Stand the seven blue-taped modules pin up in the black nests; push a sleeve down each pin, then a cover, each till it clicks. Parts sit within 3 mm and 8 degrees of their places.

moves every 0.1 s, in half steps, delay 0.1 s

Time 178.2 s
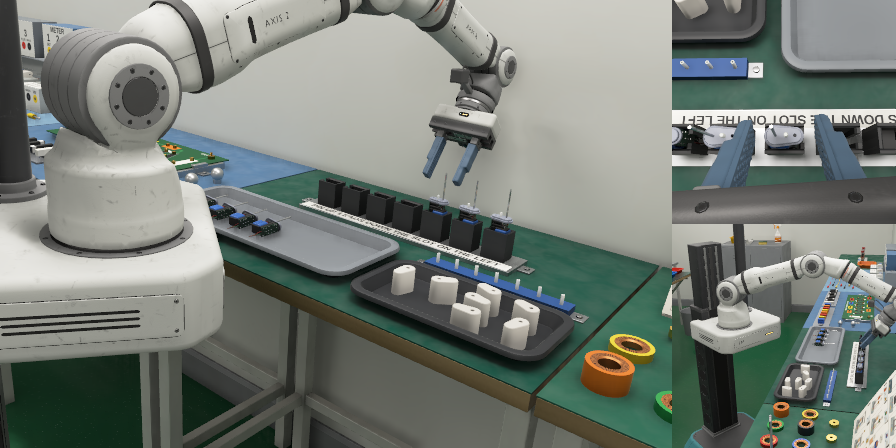C519 R550571527464579451417496555046e509493494

R430468497528434548500
R424488498531428554500
R423500496532426555500
R425500495535426556500
R423502496535428556500
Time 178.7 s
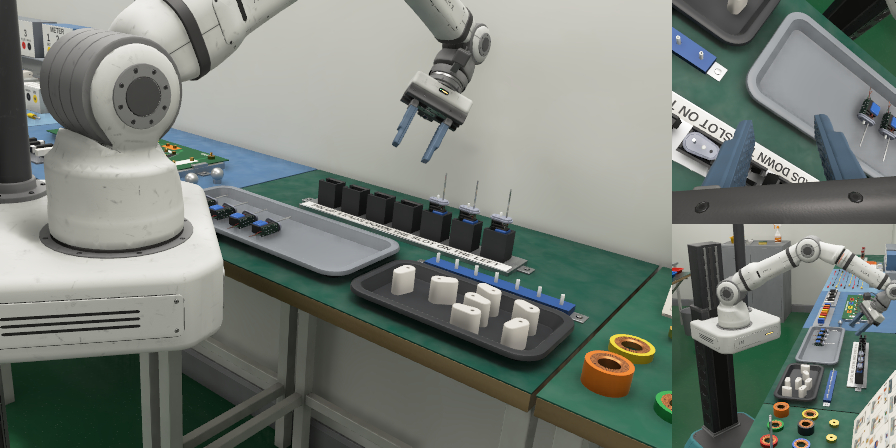C519 R534563527461576448411454500046e501480493

R423508496536428558500
R423516496537428557500
R423524496538430559500
R425530495538432559500
R426538497538432562500
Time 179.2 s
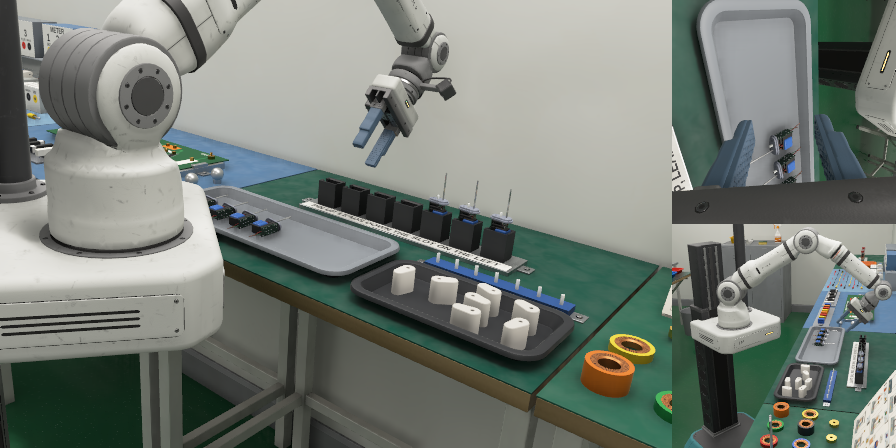C519 R514566526458572446463431438046e493473495

R424544498539432561500
R423548496539434561500
R423550496542434561500
R425554495542436561500
R424556498543436563500
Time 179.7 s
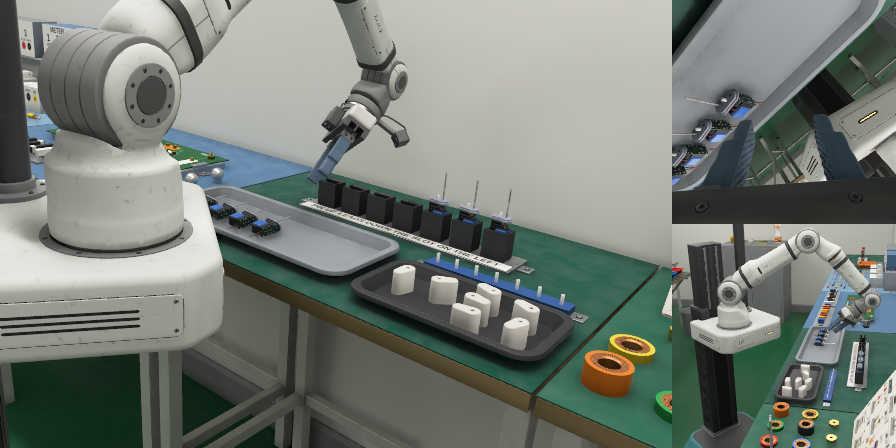C519 R495577525454568443540458418046e487475500

R427558496541440560500
R444550496533452548500
R462540497522468533500
R481522499511484517500
hold
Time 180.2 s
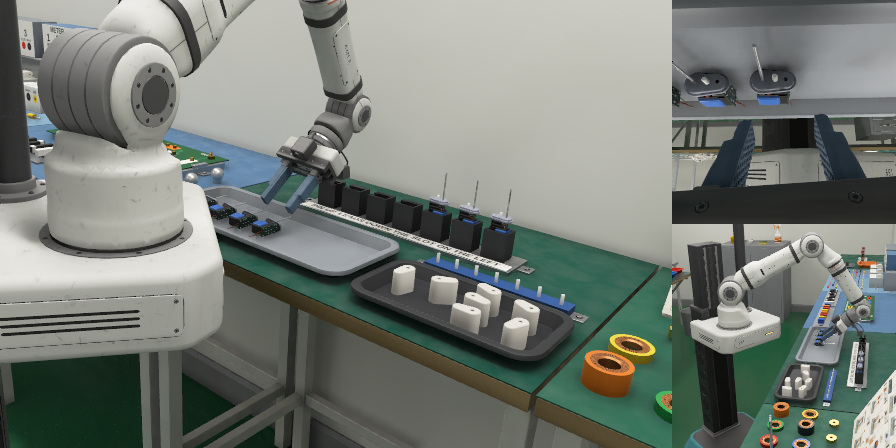C519 R479591524451564440581508442046e482481506

hold
hold
hold
R499512503
R499524503
R496532502
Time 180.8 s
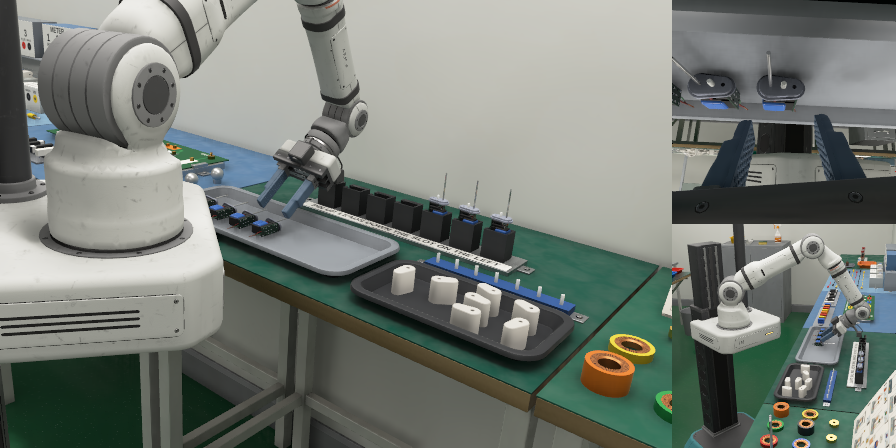C519 R478592524451564440582511444046e482482507

R496530502
R496526502
R498518501
R500510500
hold
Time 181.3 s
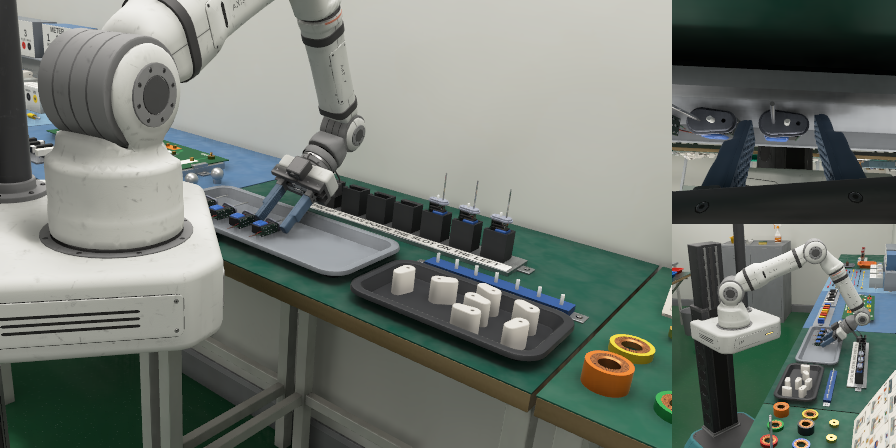C519 R477599524451563440582511444046e482487510

R500500500502500499484
hold
R500502500
hold
hold
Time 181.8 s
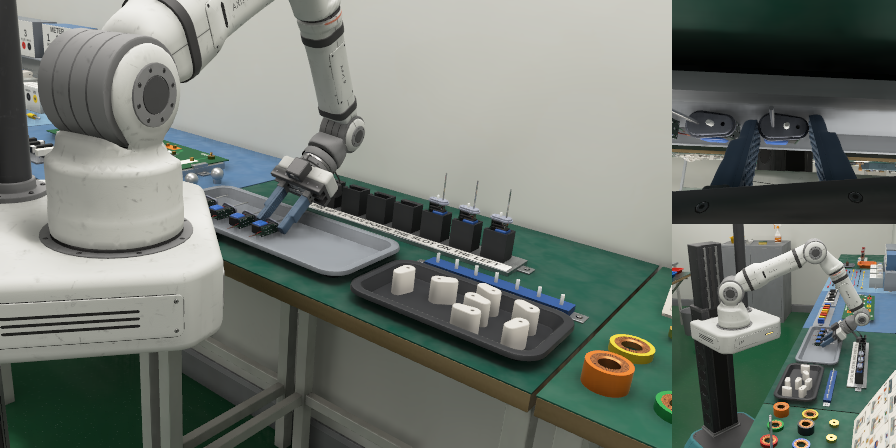C519 R477600524451564441582511444037e482487510

hold
R500502500500500500500
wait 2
R500488500
R500470500
R500440500499502498500
R507418501494508494500
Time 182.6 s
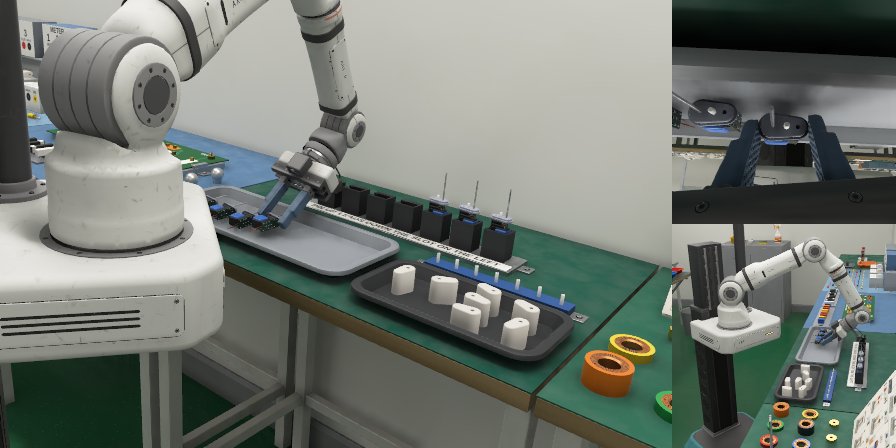C519 R478596524451564441582511444037e482485509

R528414505481526474500
R551426511467546454500
R564448513458560443500
R568464513456564439500
R566476512458564439500
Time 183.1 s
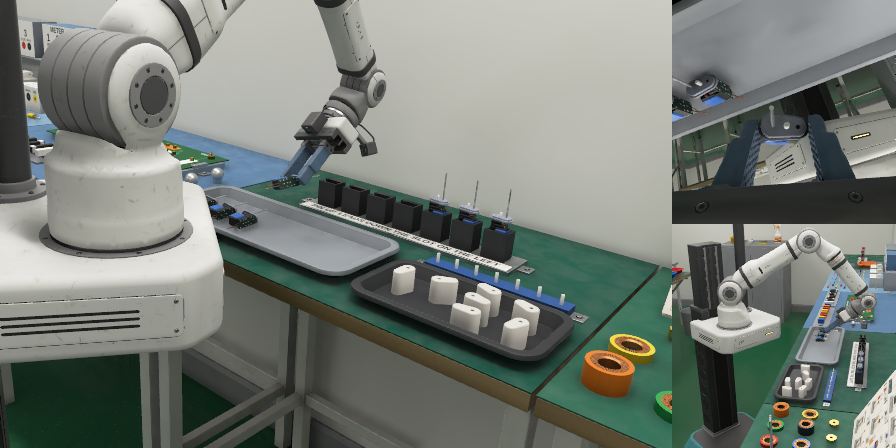C519 R488578527452566442556473422037e483475502

R567480514458566439500
R566484512459568440500
R567486514459568440500
R566488512460568442500
R565488515462568441500
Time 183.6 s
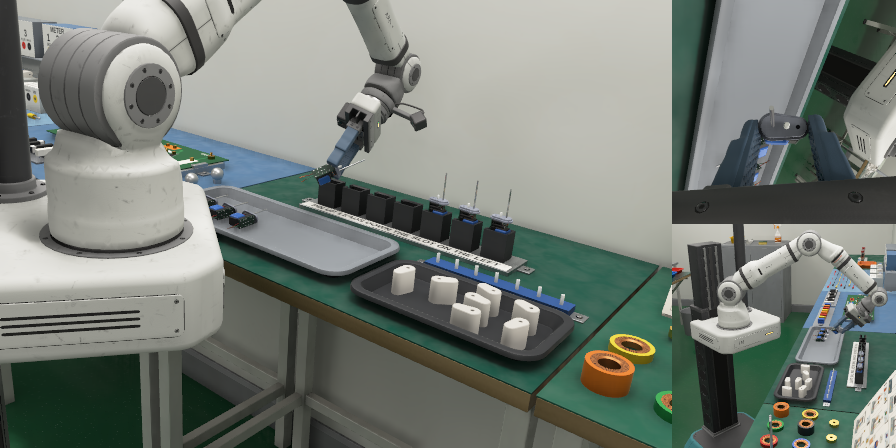C519 R505574530455570445483433428037e490477500

R566488512462570441500
R566488512462570441500
R566490512463572443500
R567494514464572445500
R567498514464574445500
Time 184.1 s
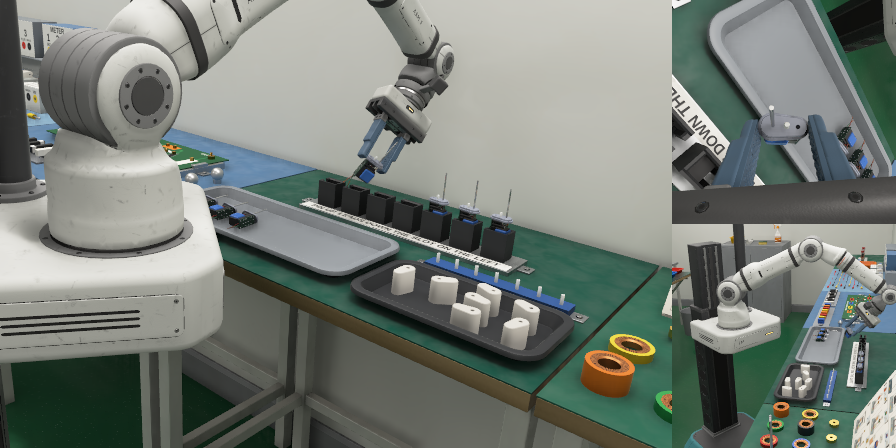C519 R522571533458575448420443482037e496482498

R567500514465574446500
R561500513466570450500
R553504510472562456500
R536508508480544467500
R520512503488524482500
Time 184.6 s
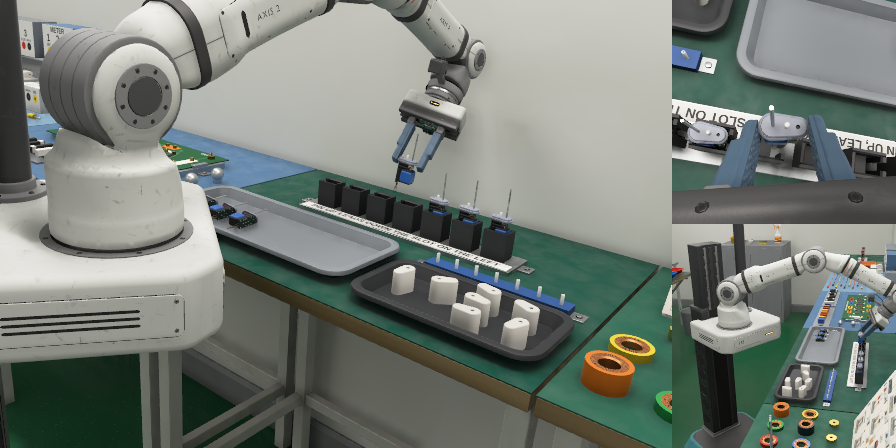C519 R537571537461578452413484546037e503492499

R507510501
R503504501499502498500
hold
hold
R499500498500500500500
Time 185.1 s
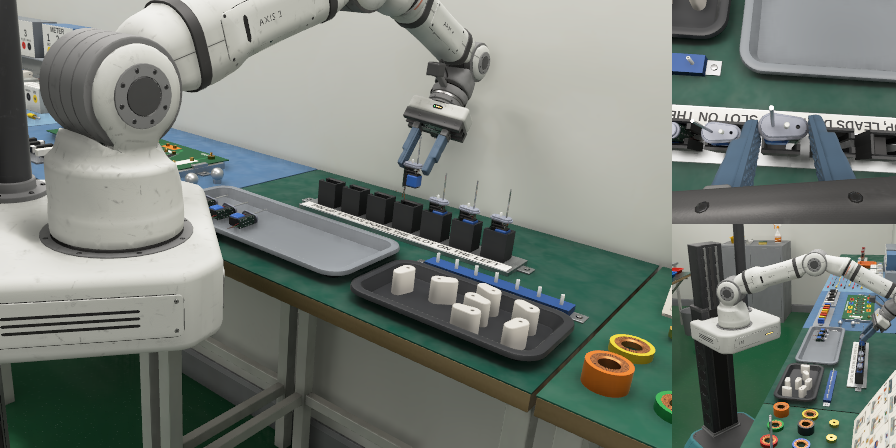C519 R539573537461579452415490552037e504495499

hold
hold
R498506501
R498516501
R498528501501500497500
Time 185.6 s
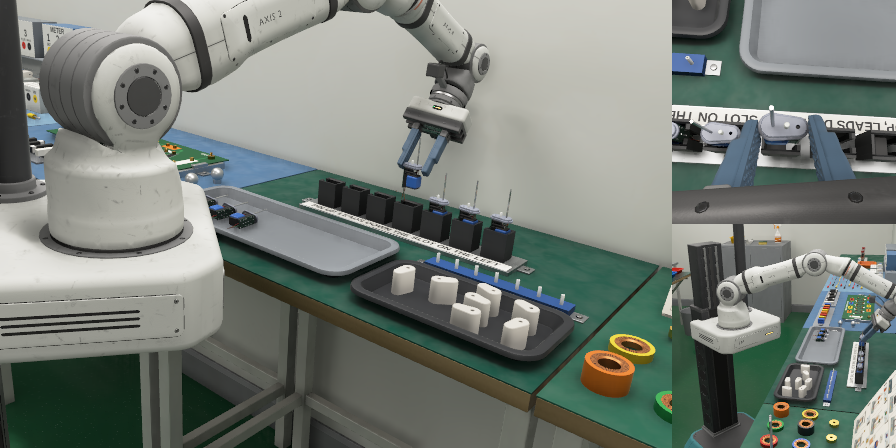C519 R538573537461579452415490552037e504495499

R500532500
R500532500
R500530500
R500528500
R500526500
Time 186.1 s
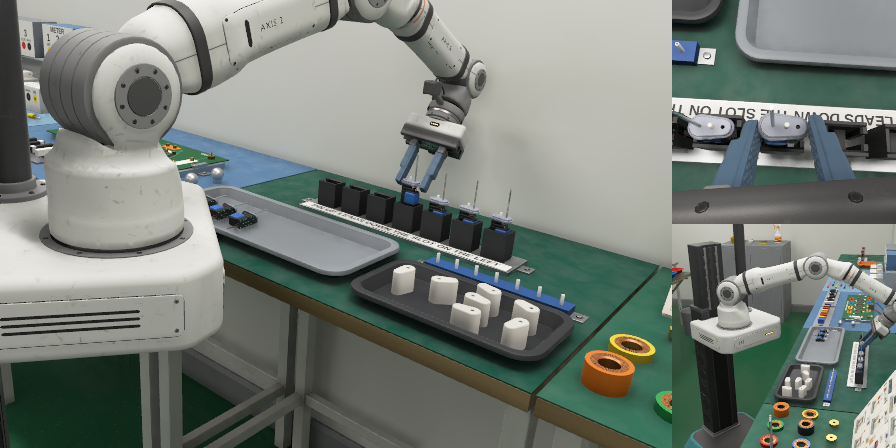C519 R538581537462579452415491552037e505498500

R499522498
R500518500
hold
hold
hold
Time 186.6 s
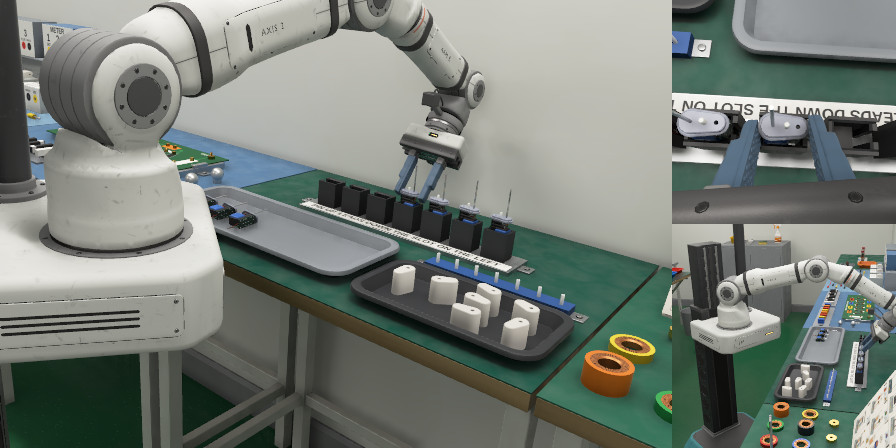C519 R538585537462579452415491552037e506501501

R500502500500500500510
R500502500500500500509
hold
hold
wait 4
R500486500
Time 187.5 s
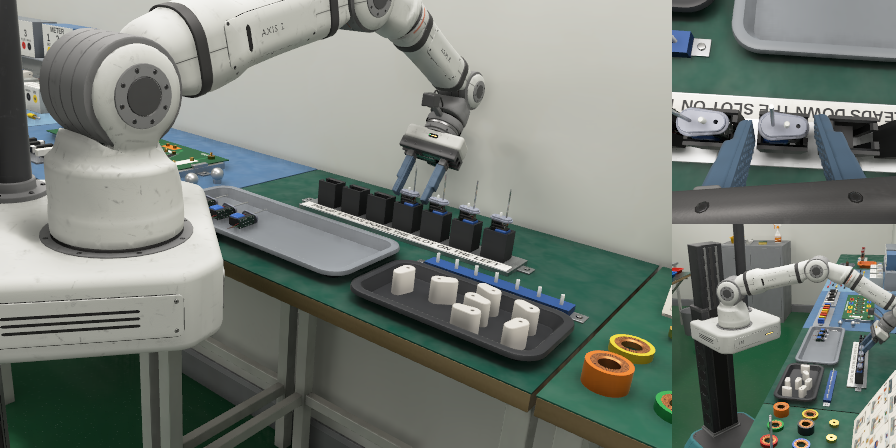C519 R538586537462579452415491552046e506501501

R500468500
R500438500
R497412499501498502500
R486394499505490509500
R471392497509476518500
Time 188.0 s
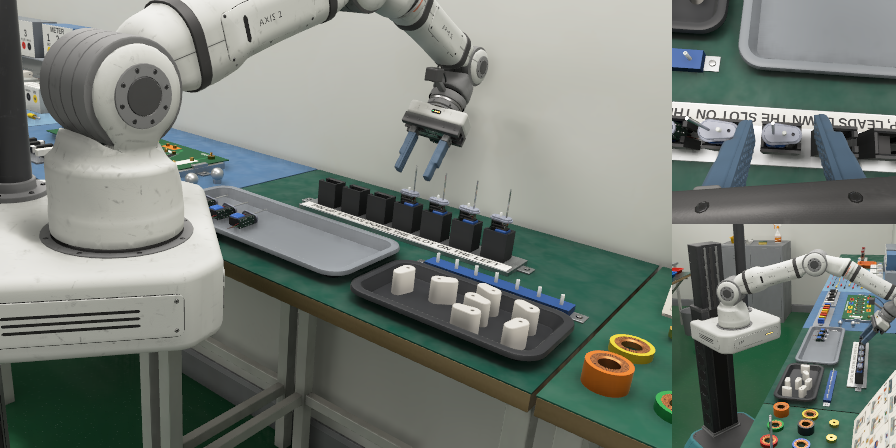C519 R538572537462579452415490551046e504495499

R446418497519454531500
R426450497526436545500
R414478496531426554500
R414490496532424555500
R416500495535426556500
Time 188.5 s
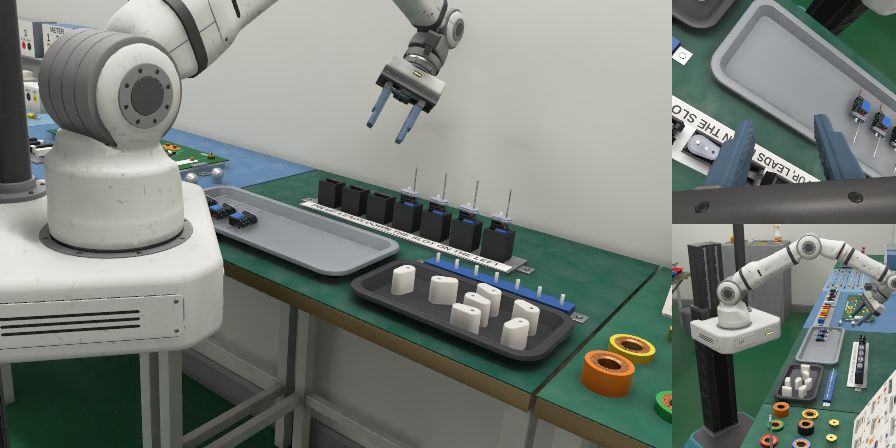C519 R522557536460576449411454502046e496479497

R413506494535428556500
R413518494536428558500
R414528496536428558500
R414540496535430561500
R414548496535432561500
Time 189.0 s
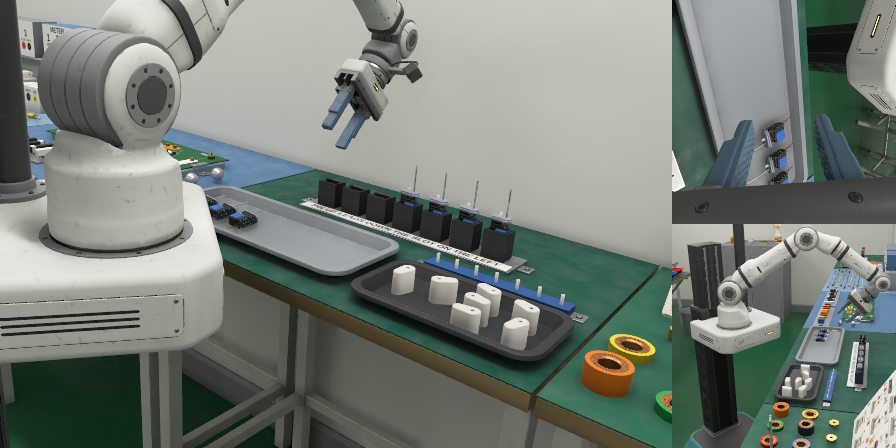C519 R500561535458572444462430439046e486472498

R414560496537432560500
R414568496538432562500
R414574496538434563500
R416576495538436563500
R420572495537440560500
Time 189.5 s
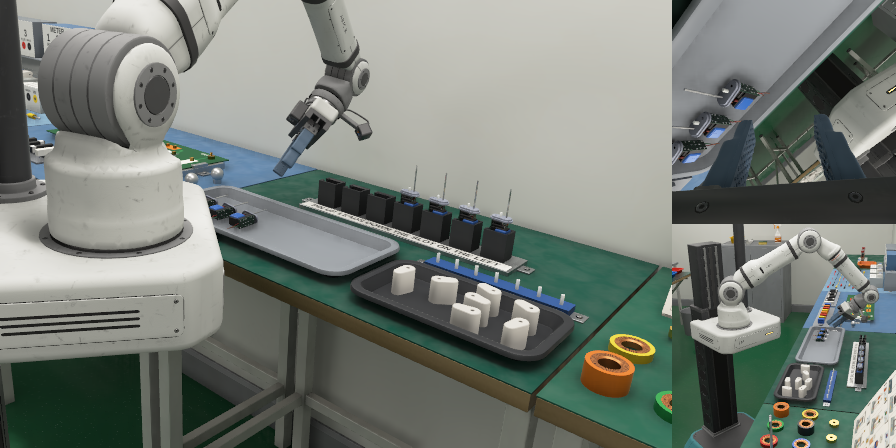C519 R478578534455566440539454420046e478476505

R429566495533448553500
R451552497524464537500
R474534498513480520500
R491516500505492509500
hold
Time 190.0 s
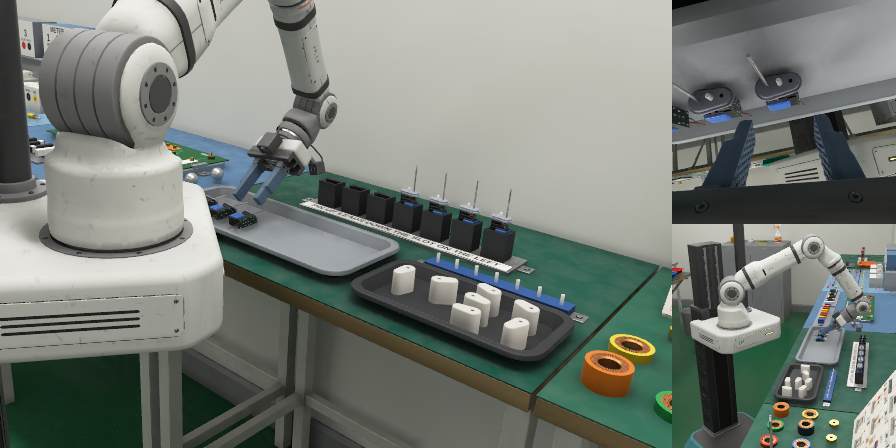C519 R465591533454564438574489434046e472483512

hold
hold
hold
R501512497
R501524497
R501532497500498500500
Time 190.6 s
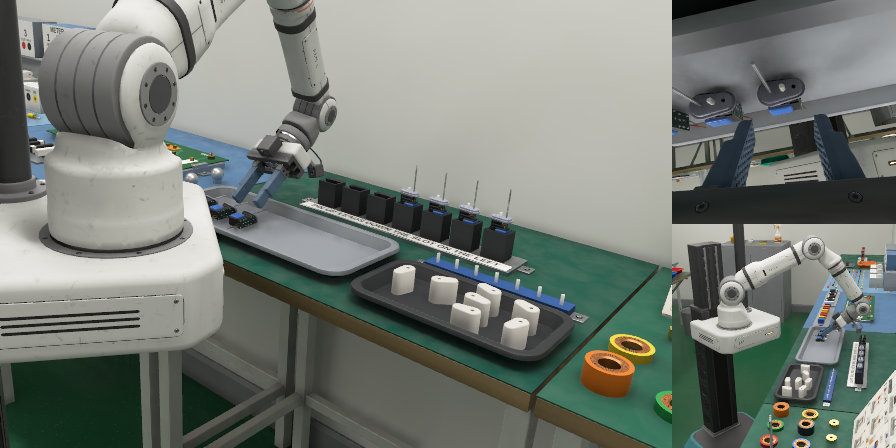C519 R465593533454563438575490434046e472485512

R502530499
R502524499
R502518499
hold
hold
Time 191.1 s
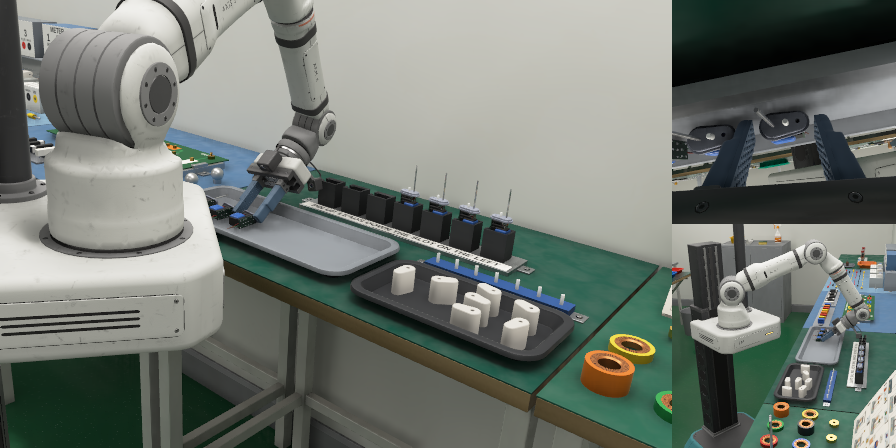C519 R466599533454563437575490435046e473489514

R500500500
R500500500500500500485
hold
R500502500
hold
hold
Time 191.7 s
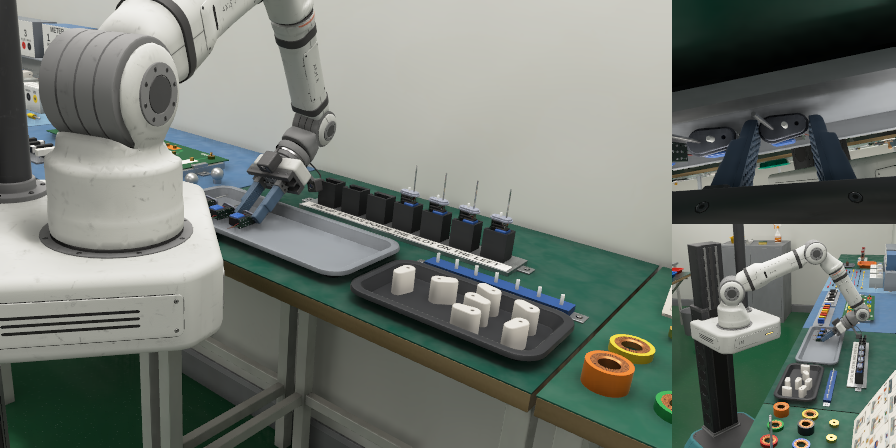C519 R466599533454563437575490435037e473490515

hold
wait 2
R500488500
R502470499502500499500
R503440501503498501500
R507418501506494506500
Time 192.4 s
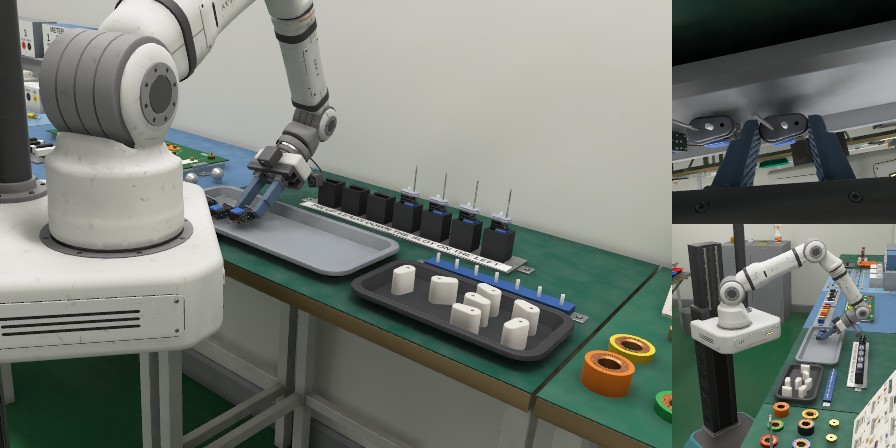C519 R466596533455564438575490435037e473488514

R528416505520474525500
R551426511537454544500
R565446515547440554500
R567464514550436555500
R565476515550434555500
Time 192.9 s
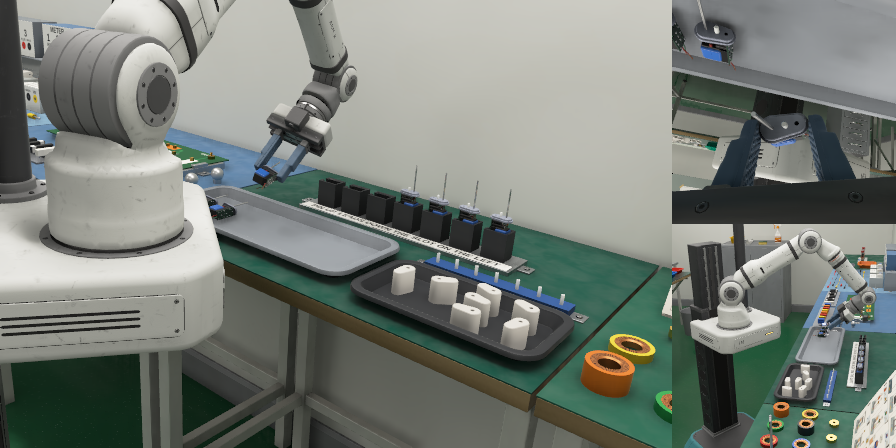C519 R476578535455567440589529466037e475477507

R567482514549434553500
R567486514549434553500
R567486514549432553500
R567486514548430551500
R567488514548430551500
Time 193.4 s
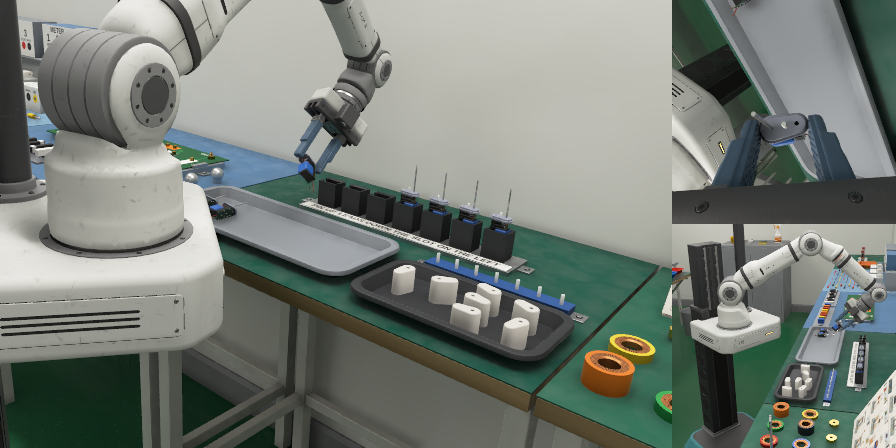C519 R492574538457570444570566529037e483478504

R564488513548430551500
R567488514547430550500
R565490515548428547500
R565494515548426547500
R567496514546426548500
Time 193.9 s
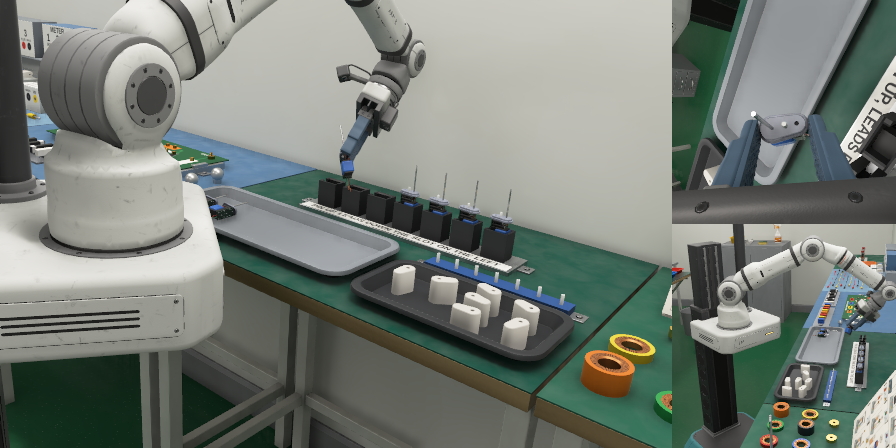C519 R510571542459575448497556583037e490483503

R566500512545426546500
R561502513541430544500
R554504512538438537500
R538508507528456526500
R521512505515474515500
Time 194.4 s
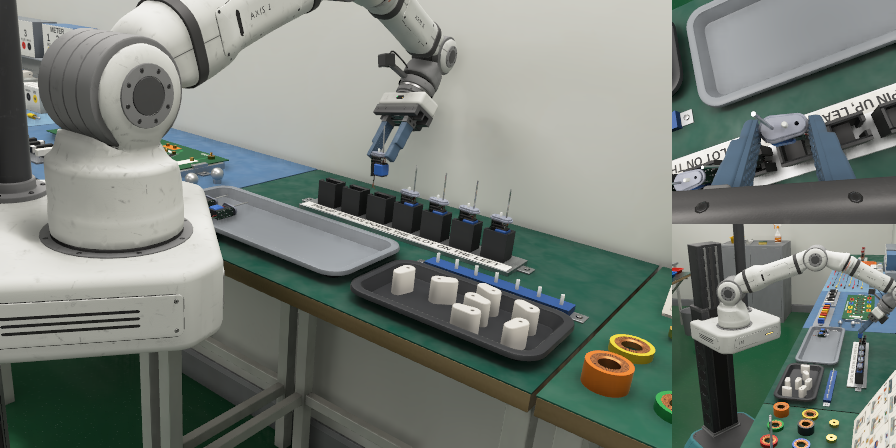C519 R525571546461579452435513575037e497491503

R507508501506490506500
R501504502
hold
hold
hold
hold
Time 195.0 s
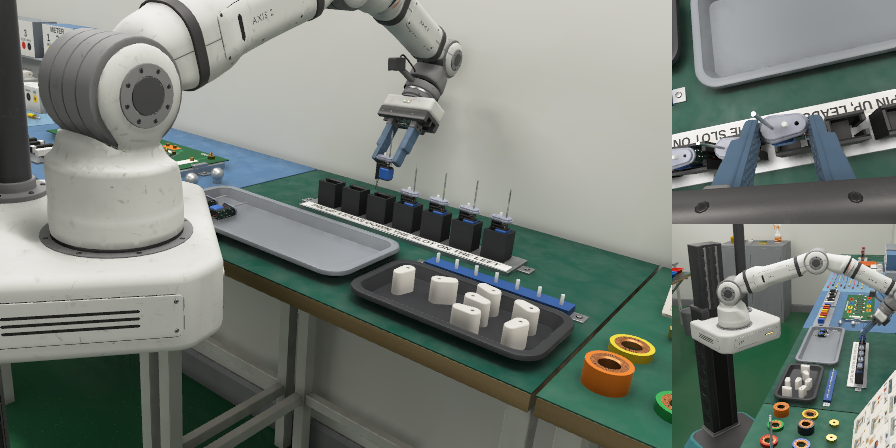C519 R527573546461579452429507570037e498494504

R499508498501498497500
R500516500502498495500
R498526501500498496500
R500532500
R500534500
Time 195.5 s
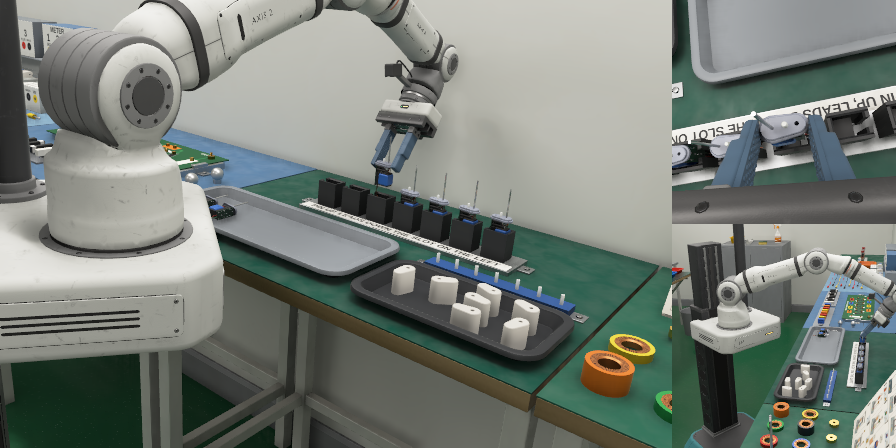C519 R527576546464580452428509569037e498494504

R500530500
R499526498
R500526500
R500524500
R500518500
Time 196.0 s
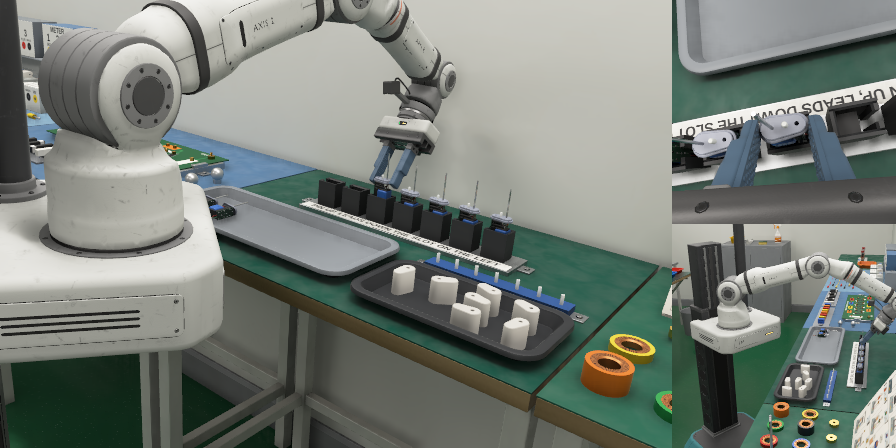C519 R527584546464580452428509569037e499499505

R500508500
R500502500
hold
hold
R500502500501500497510
R500502500501500497509
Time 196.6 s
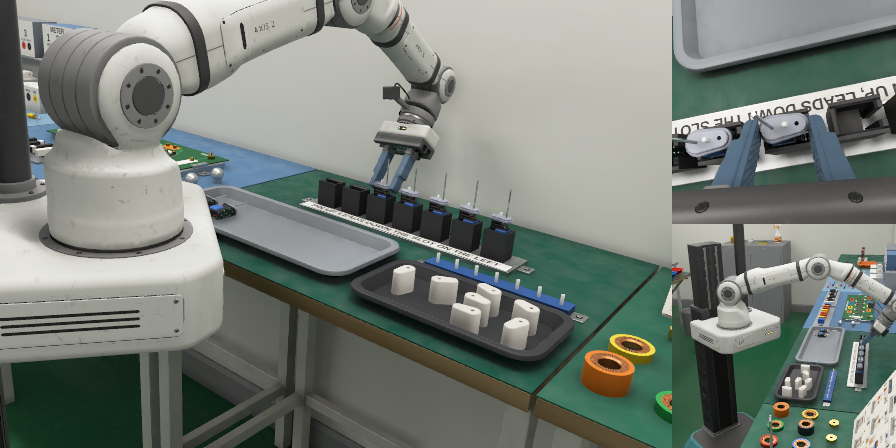C519 R527585546464580452428509569037e499501506

hold
hold
hold
hold
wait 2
R499484498
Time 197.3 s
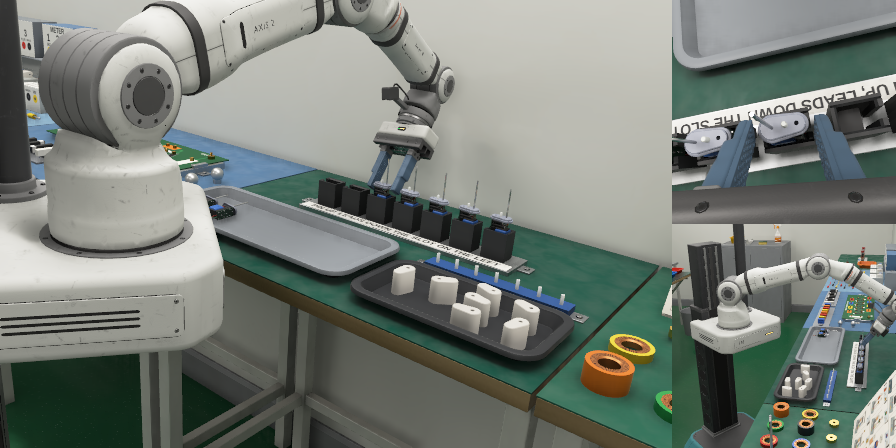C519 R527586546464580452428510569046e499500506

R500466500
R498436501
R493414499496506497500
R471406497485528485500
R446418497471552472500
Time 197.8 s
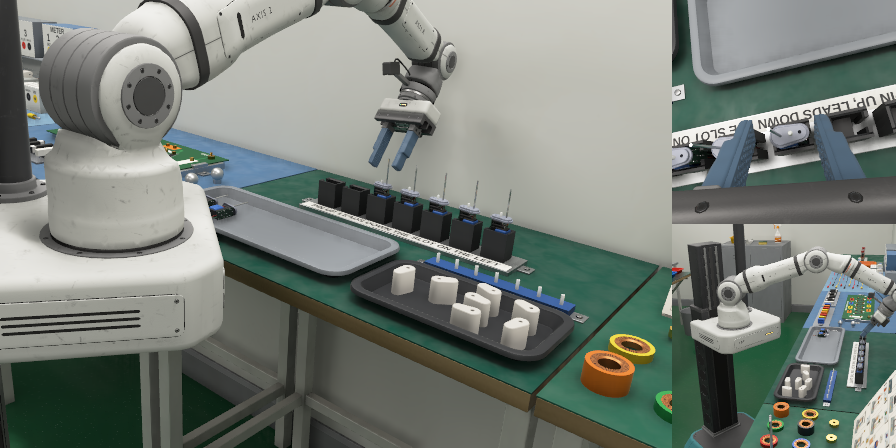C519 R526572546464580452431512571046e497493504

R427444496462568463500
R421468497458574459500
R422484494456576456500
R420488495455576454500
R420490495455576454500
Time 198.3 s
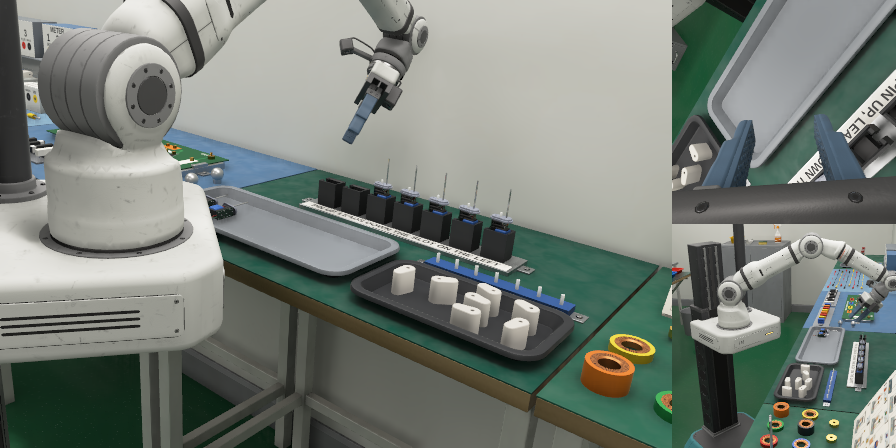C519 R508562545461576449492553585046e488480502

R420494495453574455500
R420500495452574453500
R420510495451572451500
R420528495451572451500
R420548495451572451500
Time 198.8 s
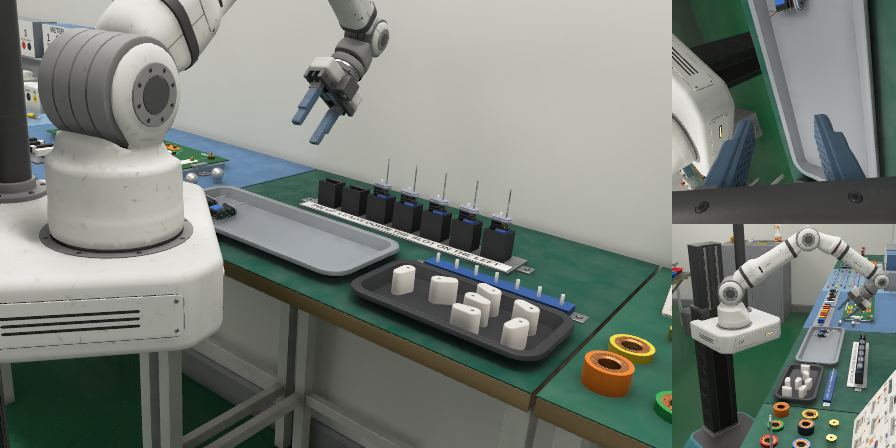C519 R487562544457572445562567540046e479473503

R423562496450570449500
R421566497450568449500
R420570495449568450500
R422572494449568450500
R426570497451562451500
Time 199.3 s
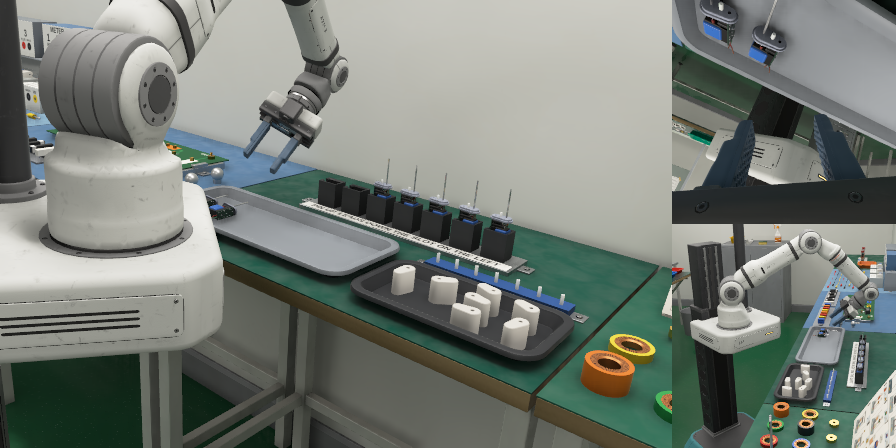C519 R467578543453567442588534468046e472478509

R432564496455554454500
R452550496467540468500
R474534498481524481500
R491518500
hold
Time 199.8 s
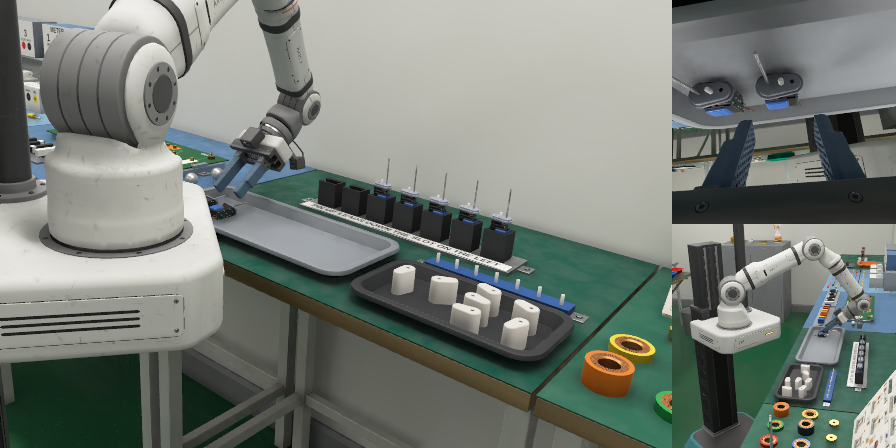C519 R455591542451563440574495433046e467486515

hold
hold
R502510499
R502524499
R502532499
R500530500
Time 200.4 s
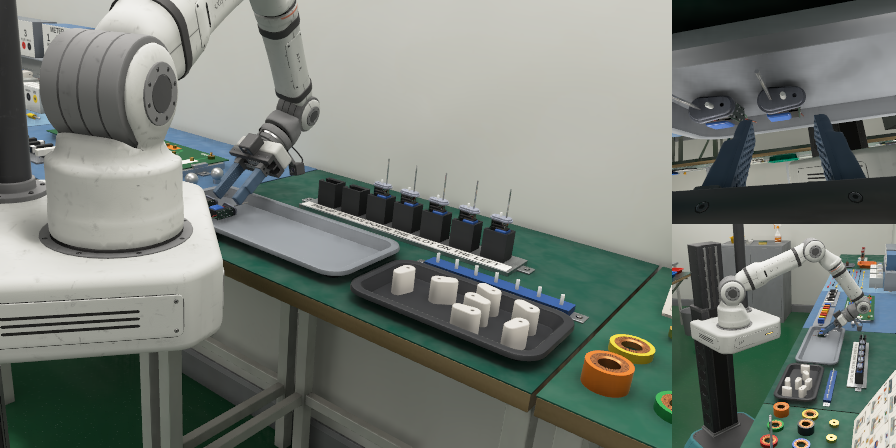C519 R455595542451563440575495433046e467488516

R499524498
R499518498
hold
hold
hold
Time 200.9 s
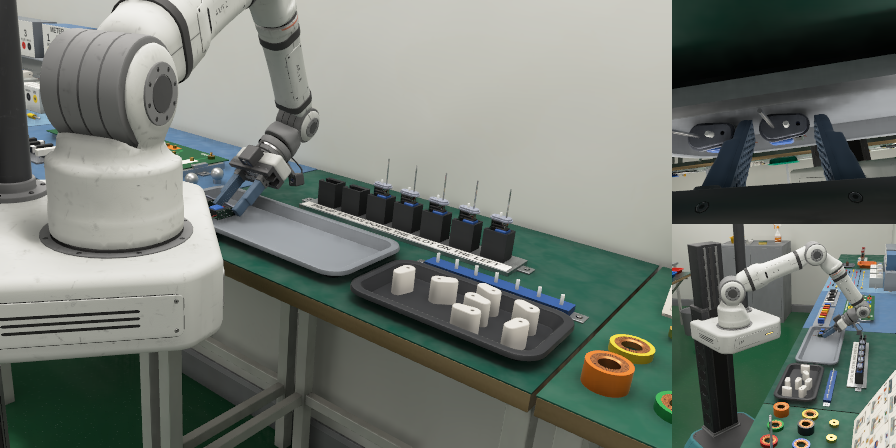C519 R455599542451563440575495433046e468492517

R502500499500500500485
R502502499
R500502500
hold
hold
hold
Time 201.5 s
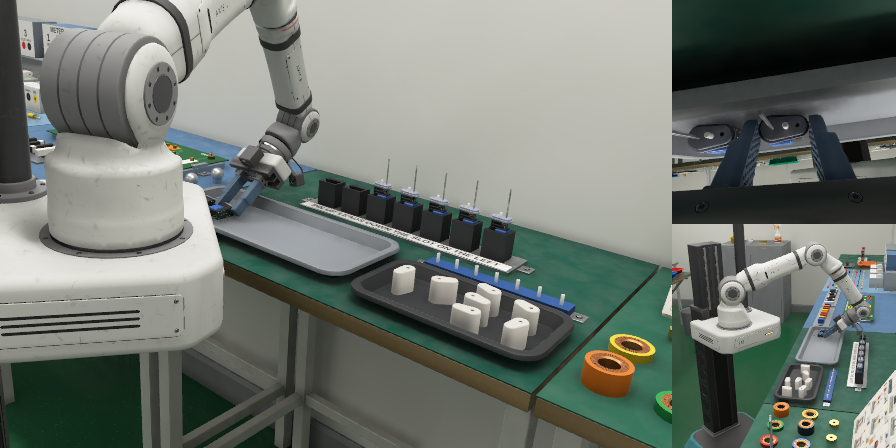C519 R455600542451563440575495433038e468492517

R500500500500500500493
R500500500500500500504
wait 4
R500486500
R500468500
R503436501503496501500
R510414502508490507500
R529414507524472523500
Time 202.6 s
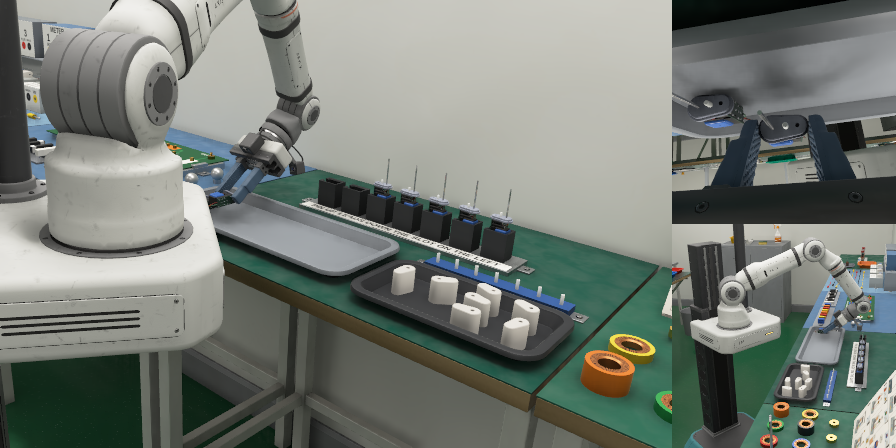C519 R455591542451564441576497435038e467488516

R550430509539452543500
R562450514548438551500
R565466515551434552500
R565476515551434552500
R565482515551434552500
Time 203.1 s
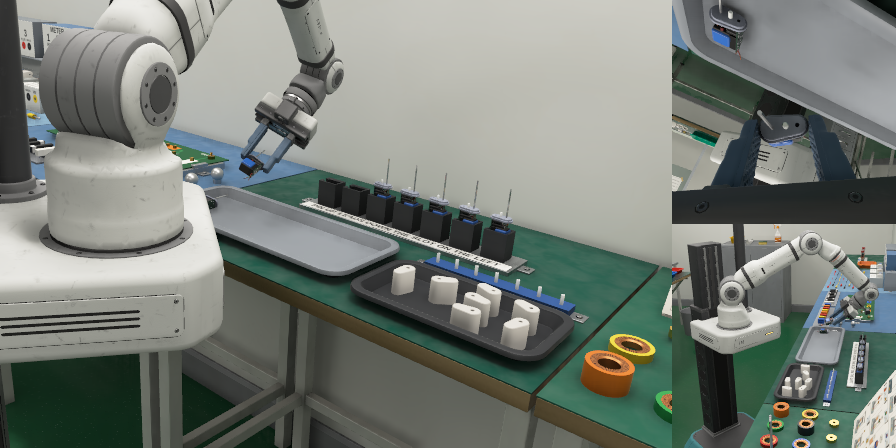C519 R469577545454568443588544481038e471479510

R565484515551432552500
R564486513551430550500
R564488513550430551500
R565488515549430549500
R565488515549428549500
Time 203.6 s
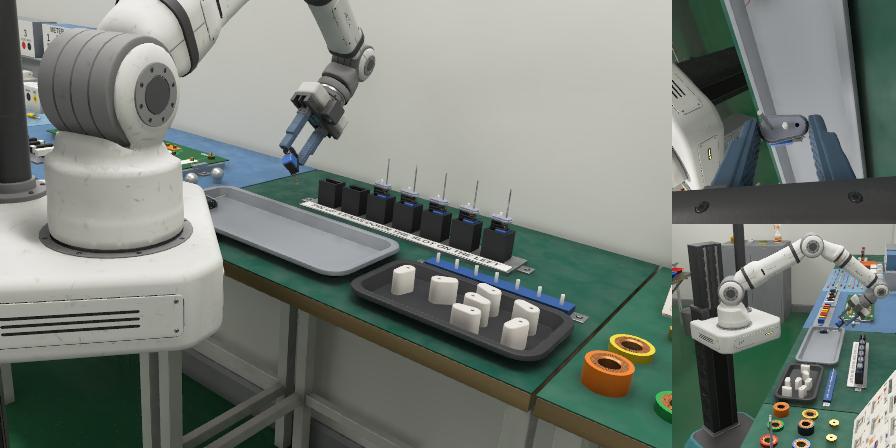C519 R485573549456572446550570552038e478481508

R564488513549428549500
R564490513546428548500
R565494515546426548500
R565498515545424546500
R562498514547426545500
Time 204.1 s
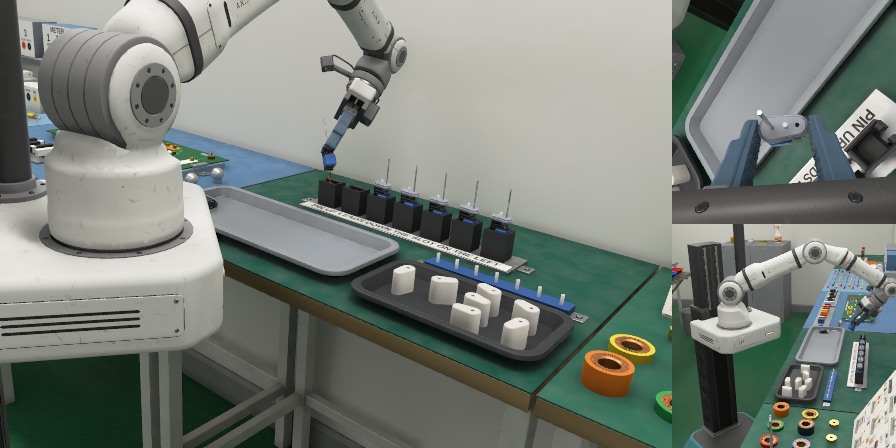C519 R502571552459575449477546586038e485486508

R559500514543430543500
R554504512538436537500
R539510509526452527500
R521512505515472515500
R507510501507488505500
